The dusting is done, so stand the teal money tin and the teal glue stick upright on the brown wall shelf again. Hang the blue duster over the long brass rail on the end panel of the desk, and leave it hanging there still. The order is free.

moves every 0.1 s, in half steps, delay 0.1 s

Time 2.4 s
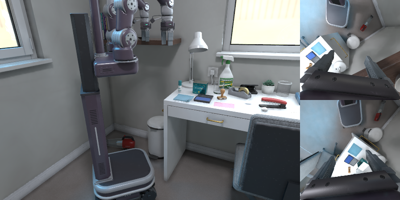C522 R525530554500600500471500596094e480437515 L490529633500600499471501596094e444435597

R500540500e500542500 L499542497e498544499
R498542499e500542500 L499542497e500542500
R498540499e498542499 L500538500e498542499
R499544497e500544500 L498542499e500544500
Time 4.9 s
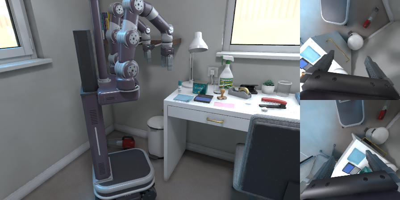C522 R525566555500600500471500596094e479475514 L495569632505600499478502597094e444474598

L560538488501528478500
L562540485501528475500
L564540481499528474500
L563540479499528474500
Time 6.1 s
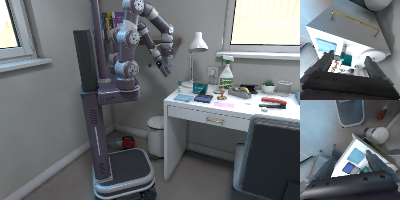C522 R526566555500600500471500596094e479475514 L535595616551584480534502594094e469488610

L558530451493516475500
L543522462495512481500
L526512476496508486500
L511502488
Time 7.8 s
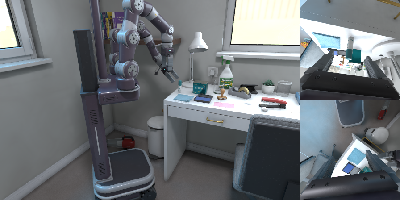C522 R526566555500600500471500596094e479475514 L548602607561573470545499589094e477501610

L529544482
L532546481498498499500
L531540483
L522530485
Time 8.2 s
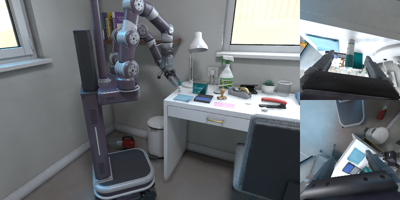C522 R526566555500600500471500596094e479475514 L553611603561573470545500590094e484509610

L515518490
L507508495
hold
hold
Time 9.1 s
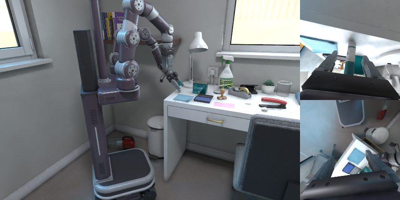C522 R526566555500600500471500596094e479475514 L557616601561573470544500590061e488514609

L500498500500500500460
L498498499500500500472
hold
hold
hold
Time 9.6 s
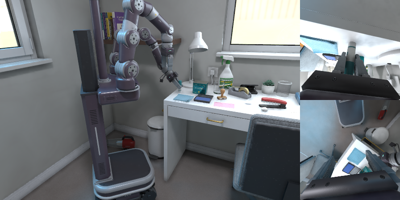C522 R526566555500600500471500596094e479475514 L557616601561573470544500590027e488514609

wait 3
L498490499
L498478499
L494458506
L487436515
L478414522500498500500
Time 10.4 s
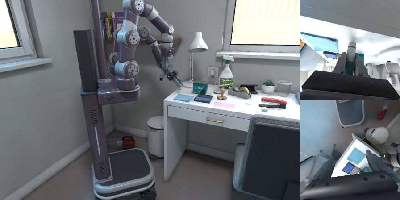C522 R526566555499600500471500596094e479475514 L557611602561573470544500590027e486510609

L471400522500496500500
L468394516500494500500
L465392508500492500500
L464390502499492502500
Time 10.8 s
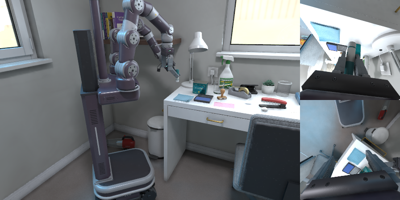C522 R526566555499600500471500596094e479475514 L552592606563573472541500591027e474496607

L463390500499492502500
L465392501499490502500
Re498500499 L464392502500490500500e425444470
L464392507500488500500e423452469
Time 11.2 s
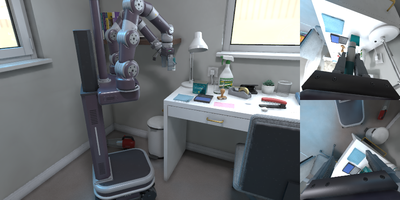C522 R526566555499600500471500596094e480475515 L545569607564573476535500594027e458482601

Re502498501 L463392511499486502500e423464469
L465392521499484502500e426478469
Re498504499 L463396532502482501500e432486470
L463400544502478501500
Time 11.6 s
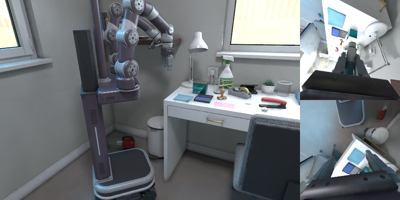C522 R526566555499600500471500596094e480475515 L537547609566573482526500597027e442475595

L464406555500474500500
L466412568500470500500
L468420579499466502500
L470428589500464500500
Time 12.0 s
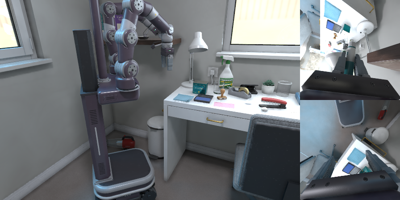C522 R525566555500600500471500596094e479475515 L530527620569573494509500600027e432474589

L471438599502462501500
L472448604502460501500
L475456608502458501500
L478466610500458500500
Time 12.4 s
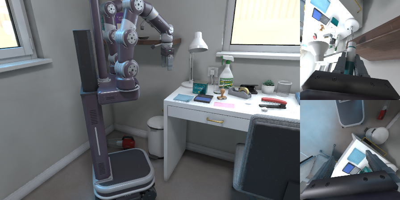C522 R525566555500600500471500596094e479475514 L524514640567573511483501599027e433473588

L480472611501458498500
L479476613503458499500
L478478614503460499500
L480480615502460501500
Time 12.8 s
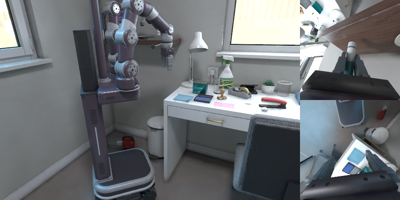C522 R526566555500600500471500596094e479475514 L520508663561573530455501589027e439473594

L481484614502460501500
L486500605503464499500
L492524590501470498500
L500542564501480498500
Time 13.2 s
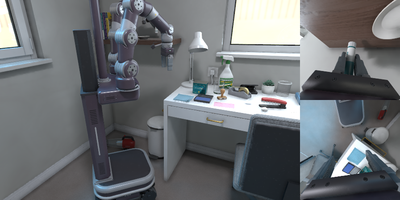C522 R526566555500600500471500596094e479475514 L517506686551573545433500575027e447474605

L504548537503490499500
L505544515
L502534504
L499520497
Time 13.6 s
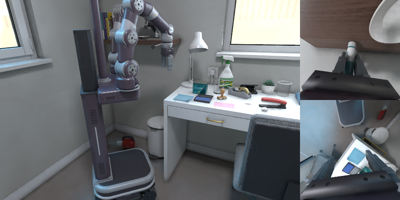C522 R526566555500600500471500596094e479475514 L517516696547573550427500568027e450475610

hold
hold
hold
hold
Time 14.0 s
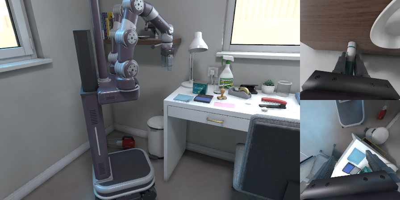C522 R526566555500600500471500596094e479475515 L517518696547572550427500568027e450475610

L498502499499500502540
L498502499499500502540
L498502499500500500540
L499498497500500500537
L499496497
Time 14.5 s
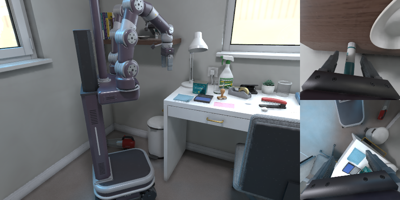C522 R526566555500600500471500596094e479475514 L517519696547573550427500568067e450476610

L499496497
hold
hold
L500492493
L499482486
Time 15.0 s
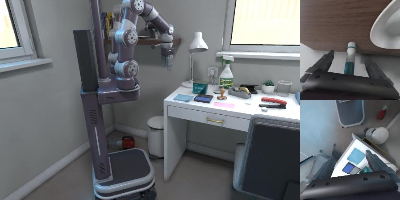C522 R526566555500600500471500596094e479475514 L517519696546573550427500568094e451476610

L499464469
L499444453
L499428437
L502422425501502498500
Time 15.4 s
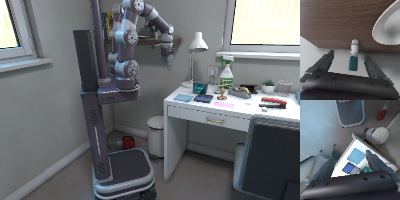C522 R526566555500600500471500596094e479475515 L518512691546573550427500568094e449475606

L507436412499512497500
L511464400499524497500
L515496398499534497500
L517520406499538497500
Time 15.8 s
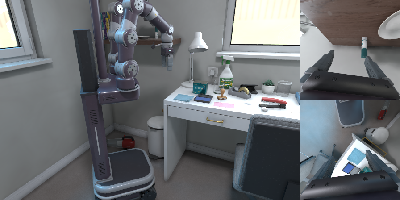C522 R526566555500600500471500596094e479475515 L519500673551572547432500574094e443473597

L518532413500540496500
L517538415499540495500
L516538417498540496500
L515536418499540497500
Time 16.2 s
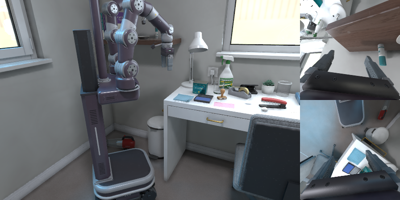C522 R526566555500600500471500596094e479475515 L523506655564570531455502589094e435473590

L515536418500542496500
L514536420499542495500
L514538420499542495500
L515542421500540496500
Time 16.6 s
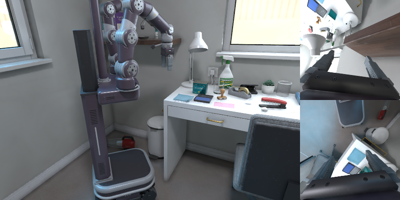C522 R526566555500600500471500596094e479475515 L526513638572568512482502598094e431474587

L517546422500540496500
L517550422499540497500
L519558423499540497500
L523566423499540495500e526494522
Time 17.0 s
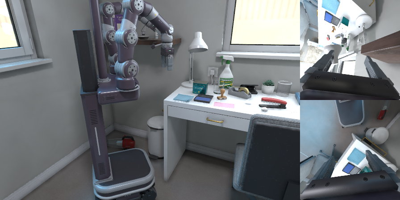C522 R525566555500600500471500596094e479475515 L529522622575566491510502599094e430474587

L528576428499540495500e540494530
Re502500501 L531586435500538496500e557494537
L534596446500532496500e571504541
L536600458500526496500e583510543
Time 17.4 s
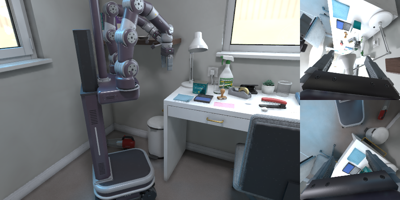C522 R525566555500600500471500596094e480475515 L535538607571564471537501593094e438473593

L538604474499520497500e594520545
L540604486499514497500e600528546
L540606498499508497500e603536546
L540606511
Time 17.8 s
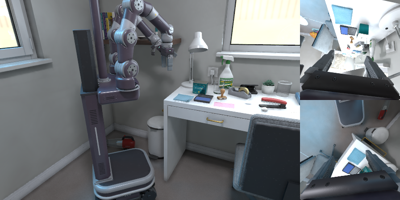C522 R526566555500600500471500596094e479476514 L543559601567562460551500586094e457477602

L539606520500498500500
L540604527500494500500
L542602531501492498500
L543600534501492498500
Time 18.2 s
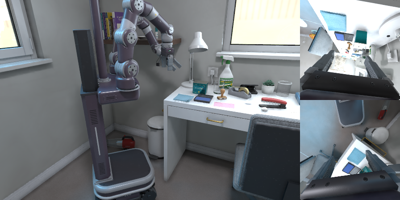C522 R526566555500600500471500596094e479475514 L552581604567562459551501586094e477488612

L550598526501492498500
L559594513502492501500
L567582495502494501500
L570566483
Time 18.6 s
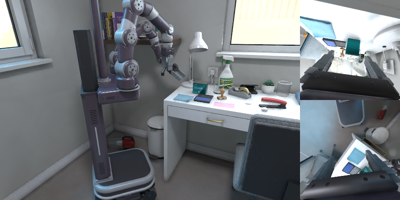C522 R526566555500600500471500596094e479475514 L563601609569561462548501588094e492504618

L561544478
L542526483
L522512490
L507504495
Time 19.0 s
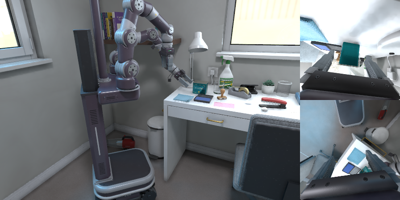C522 R526566555500600500471500596094e479475514 L576611605569562463547500588094e502516616

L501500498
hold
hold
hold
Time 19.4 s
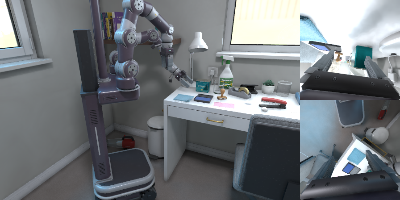C522 R526566555500600500471500596094e479475514 L577612605570562463547500589094e502517615

hold
L504498509499494497500
L510498522499488497500
L522498542499480495500
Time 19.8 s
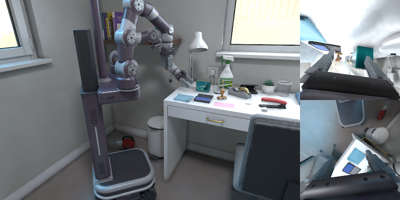C522 R526566555500600500471500596094e479475514 L577612605570561464545500589094e502517615

L534498554497476494500
L543500541499484495500
L553500517499496495500
L556502491499508497500
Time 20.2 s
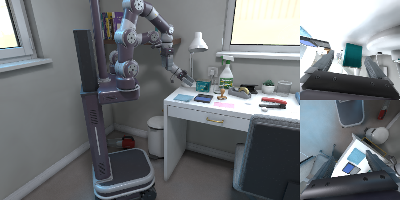C522 R526566555500600500471500596094e479475514 L584612614577558473533500594094e504520618

L555502476500516500500
L550502473500516500500
L544502475501514498500
L535500479501512498500
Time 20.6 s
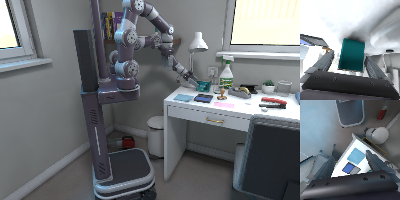C522 R526566555500600500471500596094e479475514 L596613611574558466541501591094e509528617

L526500483500510500500
L515498490
hold
hold
